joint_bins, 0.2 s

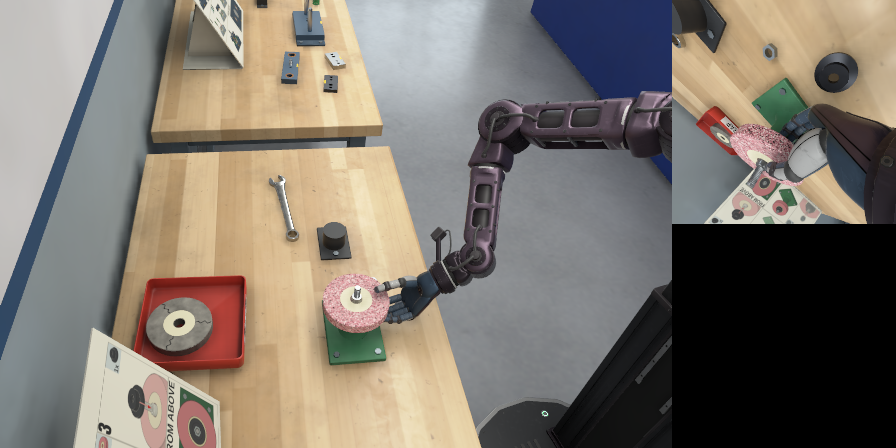R joints 50 55 -100 103 -20 -55 -72, 527 -259 93, 99 -6 11, 11 -5 -99, 34, tips 12 16 104, 18 63 105, 3 63 105, -10 63 102, -23 65 92. Torso joints 828. Base. Camera 861 316 940, -27 -65 -71, -94 34 5

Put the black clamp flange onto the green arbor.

130 138 126 146 143 126 121 107 128 128 128 128 128 128 128 128 128 128 128 128 128 128 128 128 128 128 128
